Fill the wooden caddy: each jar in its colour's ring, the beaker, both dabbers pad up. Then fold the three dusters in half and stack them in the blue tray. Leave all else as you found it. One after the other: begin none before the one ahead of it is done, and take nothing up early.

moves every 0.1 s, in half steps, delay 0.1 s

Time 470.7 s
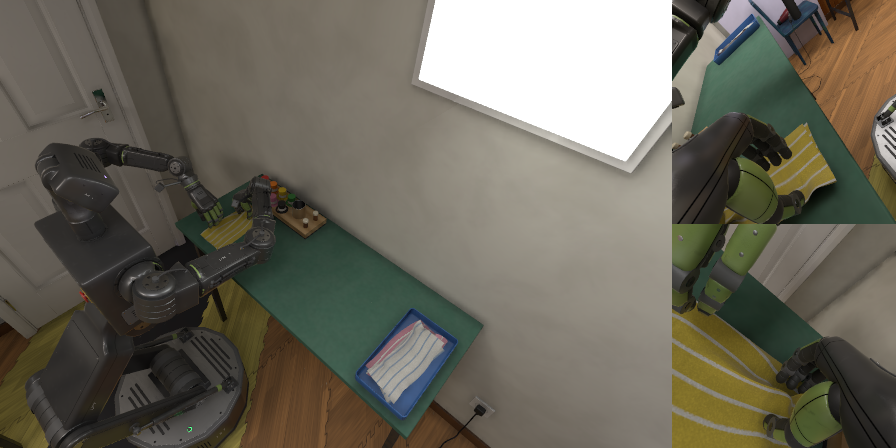C546 R416768520501600500422500563037t515521624i521572625m504573625r488573622l472575609e449714433 L388754494504600496424506565037t515479624i521428625m504427625r488427622l472425609e296701522

hold
hold
Rt500498500i500503500m500502500r500502500l500502500
R498504499t500497500
R496502500t499494500i500505500m500504500r500504500l500504500
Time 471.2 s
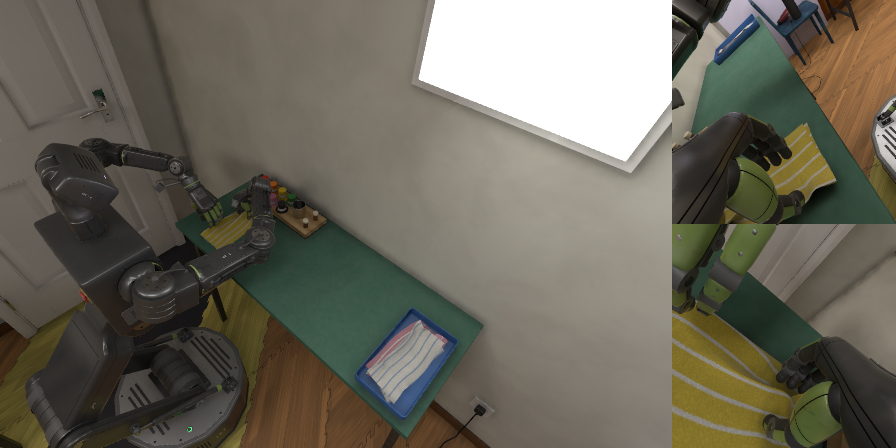C546 R416768520501600500422501563040t515520624i521574625m504574625r488574622l472576609e449714433 L388754494504600496424506565037t515479624i521428625m504427625r488427622l472425609e296701522

R496502500
R497504501t500493500i500506500m499506500r500505500l501505500
R497504501t500494500i500504500m499506500
R498502499t500492500i500506500m499508500r500505500l500505500
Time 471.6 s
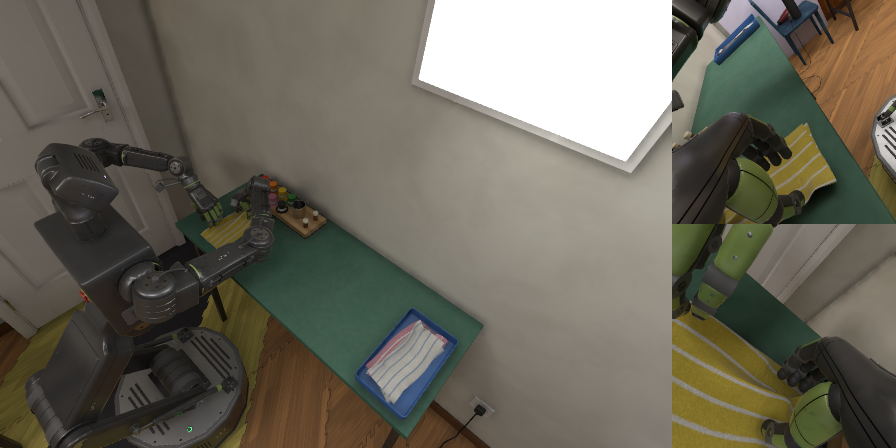C546 R415768521501600500422501563051t515514624i521579625m504580625r487580622l473582609e448714434 L388754494504600496424506565037t515479624i521428625m504427625r488427622l472425609e296701522

R498502499t500493500l500503500
R497504501t500491500i500507500m500507500r500504500l500504500
R497504501t500491500m500506501
R498502499t499490500i499508500m501507501r500504500
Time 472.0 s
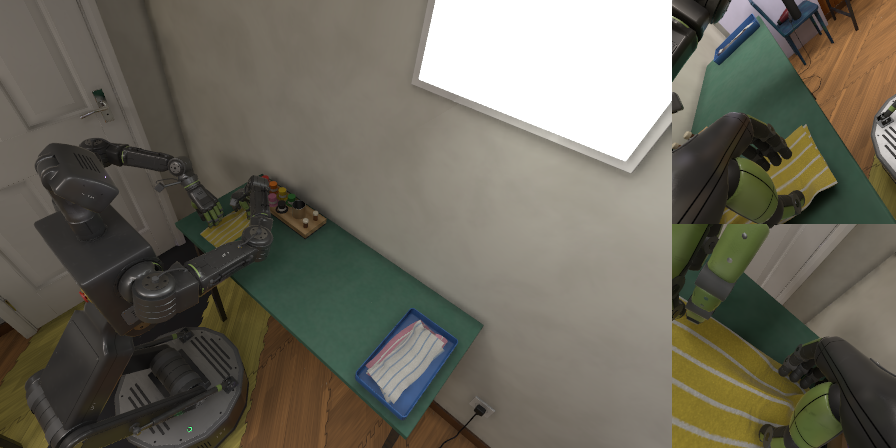C546 R414768522501600500422501563062t515509624i521585625m503586625r487584622l472586609e447714435 L388754494504600496424506565037t515479624i521428625m504427625r488427622l472425609e296701522

R498504499i500504500l500502500
R498504499t500491499m501507500r500505500l500504499
R497504501m500507500r500503500
R498502499i500499500
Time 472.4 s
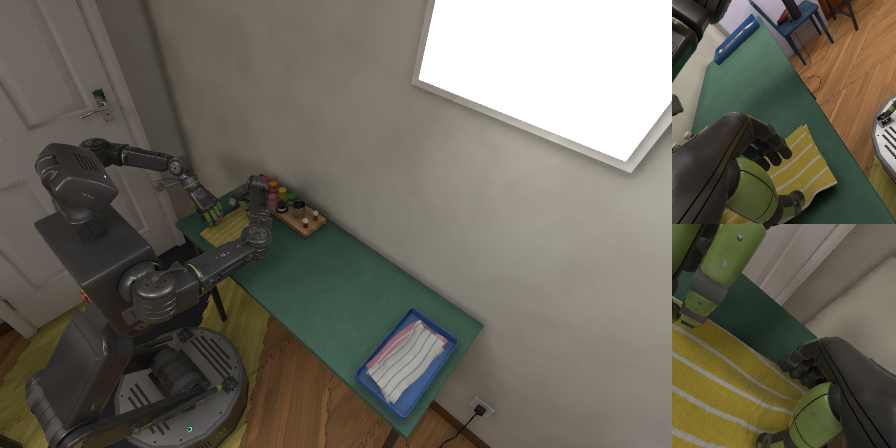C546 R413768522501600500422500563074t515501624i521589625m504590625r487589622l472590609e446714435 L388754494504600496424506565037t515479624i521428625m504427625r488427622l472425609e296701522

R499502497t500500501i500498500m500503500r500497500l500498500
Rt500512501i500494500m500498500r500495500l500496501
Rt501523500i500490500m500495500
Rt501531498i500487500m500492500
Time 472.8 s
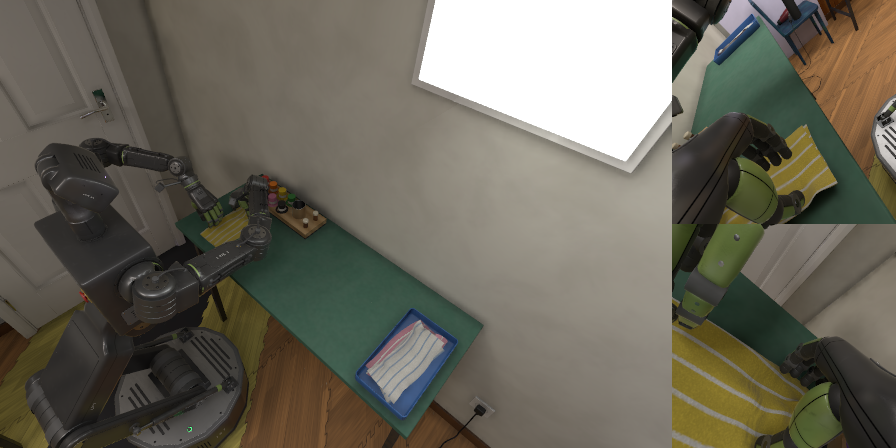C546 R413768522501600500422501563067t515505624i521583625m504589625r487585622l472587609e446714436 L388754494504600496424506565037t515479624i521428625m504427625r488427622l472425609e296701522

Rt501525498m500492500r500497500l500496500
Rt501514498i500493499m500492499r500492500l500492500
Ri500493499m500491499r500489500l500489500
Rt500498501i500495500m500492500r500490500l500491500
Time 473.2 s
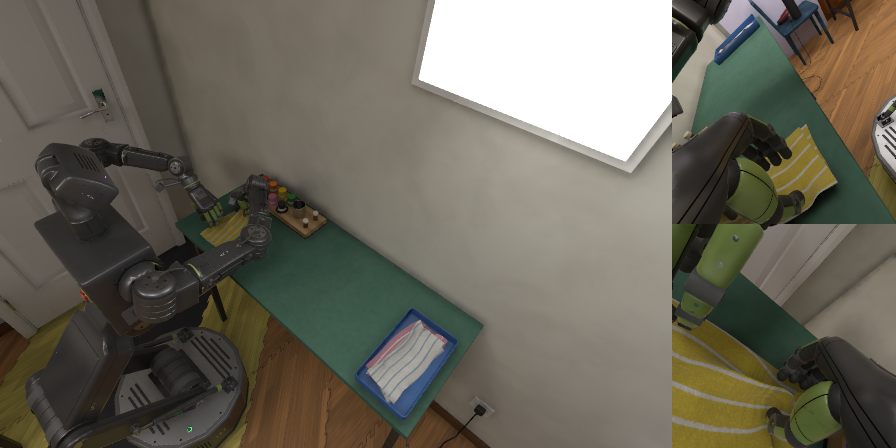C546 R413768523501600500422500563034t516528622i521574625m504579624r487577622l472579610e446714436 L388754494504600496424506565037t515479624i521428625m504427625r488427622l472425609e296701522

Rt499496501r500493500l500494500
R502502494498500499500r500495500l500496500
Rm500497500r500496500l500496500
Rt500497501m500498500
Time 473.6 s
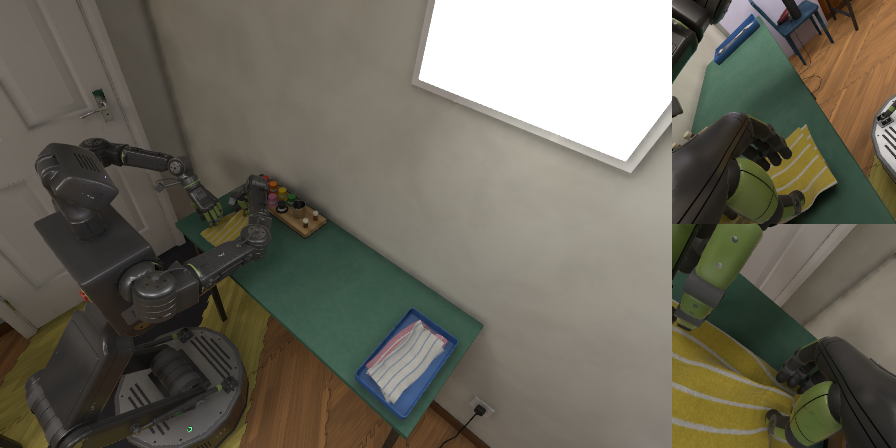C546 R413768523500600500422500563034t515525623i521573625m504575625r487569622l472571610e446714436 L388754494504600496424506565037t515479624i521428625m504427625r488427622l472425609e296701522

Rt500497501
Rt500497501
Rm500498500r500499500l500499500
hold
Rl500499500
Ri500498500r500499500
hold
R504500495i500499500r500501500l500501500
R504496495t500496500i500501500m500499500r500505500l500505500
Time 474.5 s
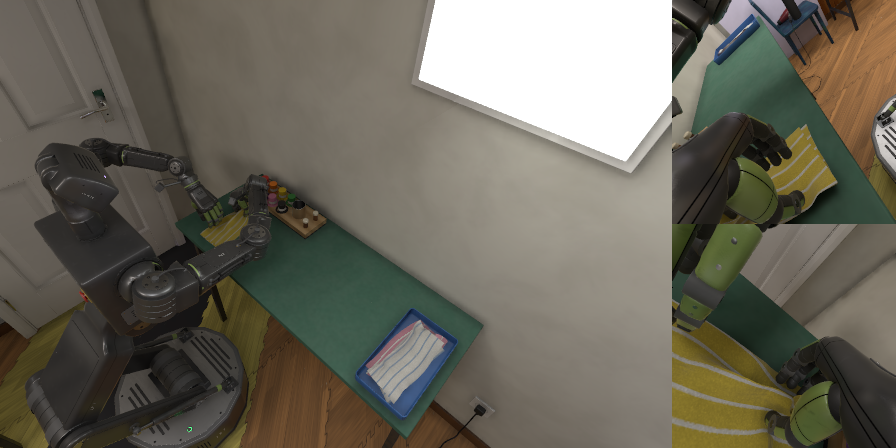C546 R413768522501600500422501563033t515524624i521571625m504574625r487566622l472569610e446714436 L388754494504600496424506565037t515479624i521428625m504427625r488427622l472425609e296701522

R504492495t500496500i500502500r500507500l500507500
R502486496t500496500r500506500
R499480497t500498500m500501500
R499478497
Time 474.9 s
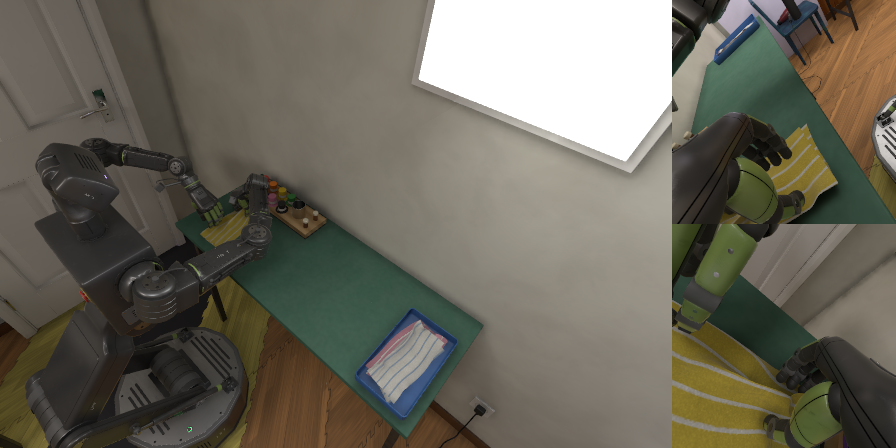C546 R413766522501600500422501563039t515520624i521573625m504573625r487574622l472576610e446712436 L388754494504600496424506565037t515479624i521428625m504427625r488427622l472425609e296701522

R499478497
R501478498
R501476498
R499478497
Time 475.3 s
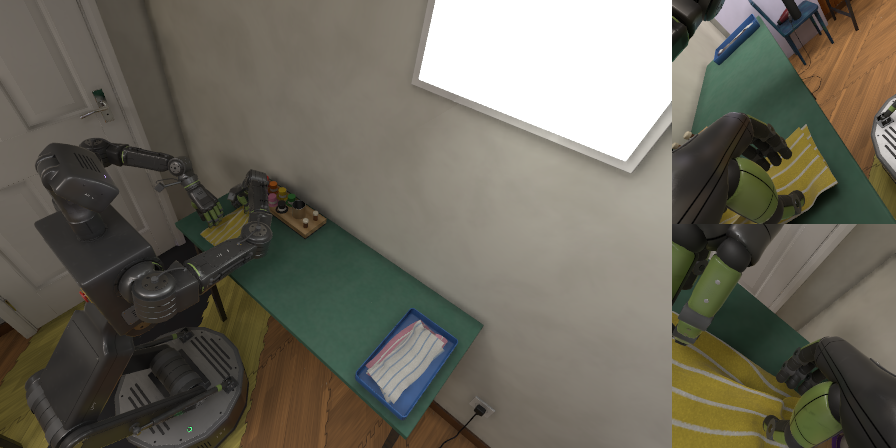C546 R413761522501600500422501563039t515520624i521573625m504574625r487574622l472576610e447710436 L388754494504600496424506565037t515479624i521428625m504427625r488427622l472425609e296701522

R500480496
R500482496
R501488498
hold
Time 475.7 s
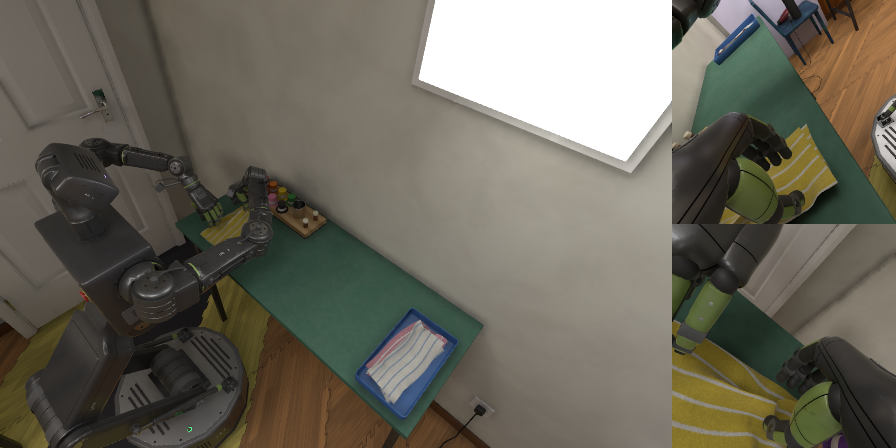C546 R413758522501600500422501563039t515520624i521573625m504574625r487574622l472576610e447709436 L388754494504600496424506565037t515479624i521428625m504427625r488427622l472425609e296701522

hold
hold
R493496495t500505500i500495500m500495500r500494500l500496500 L499500497t500495500i500504500m500504500r500505500l500505500
R488496493500498500500 L499502497
R484496491499498497500i500495500r500494500l500496500 L496506498501502498500i500504500m500504500r500505500l500505500
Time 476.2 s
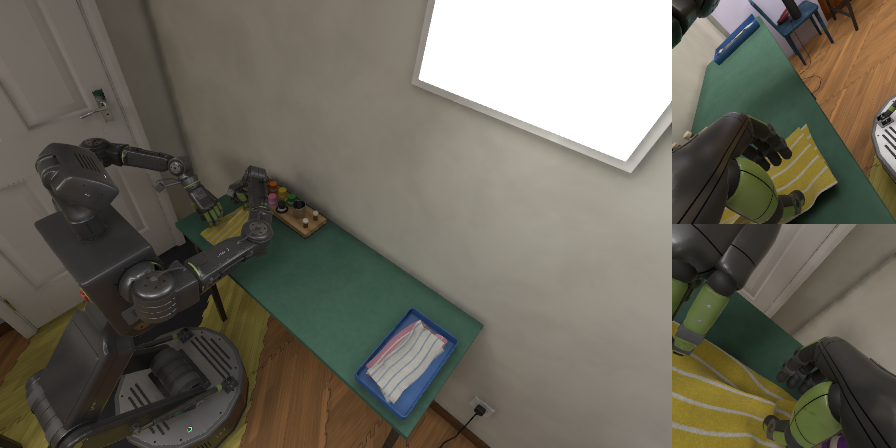C546 R412758522501600499422501563034t515522624i521571625m504572625r487571622l472574610e447709436 L388755494504600496424506565032t515477624i521430625m504429625r488430622l472428609e296701522

R482496490t500503500i500495500m500495500r500496500l501495500 L496506498t500498500i500501500m500501500
R481494490498500499500t500503500 L496506498t501486496i500507498m500503499
R479496489496500498500m500496500 L496508498500502500500t500494499i500503500m500501500
R477496488497498497500t500503500 L496508498t502483495i500509498m500505499
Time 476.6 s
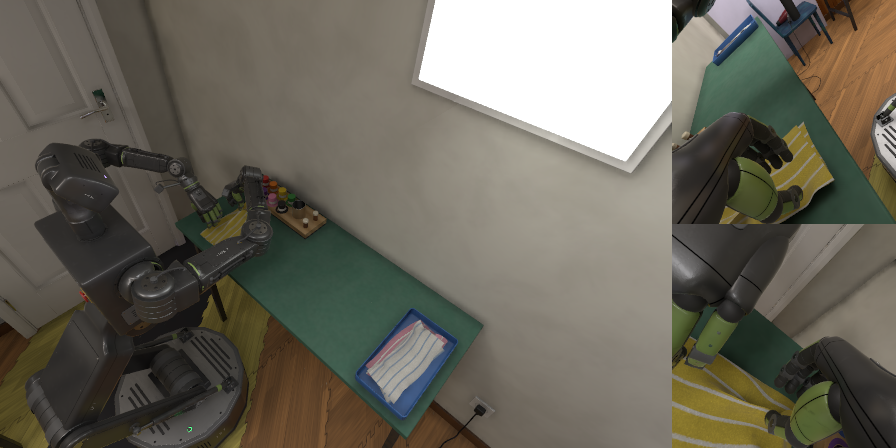C546 R408757520502600498422503562024t515527624i521565625m504565625r487566622l473568610e447708436 L387757494505600496425506566016t516466622i521436624m504433624r488433622l472431609e295702522

R479496489t500507499i500495499m500498500 L494508500500502500500t500501501i500499500m500501500
R479496489499498497500t500502500i500499500m499500500e498488504 L494508498t501490497i500506498m500504499
R479498489t501507498i500496499m500498499e498488506 L496508498t499512504i500495502m500498501
R479502487498500499500t500498501i500503500m500501500e497500503 L496508498501502498500t499511503
